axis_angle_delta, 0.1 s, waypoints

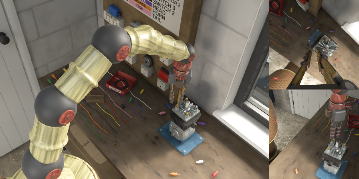R 595 -313 280, 1 1 -100, 20 -98 0, 20. Base. Camera -320 -410 1306, 65 21 -73, 32 -95 2

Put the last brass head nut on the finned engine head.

position: -3.2 4.6 -0.8; rotation: -0.01 0.00 1.00 23.6; gripper: 2.3
base: 0.1 0.1 0.0
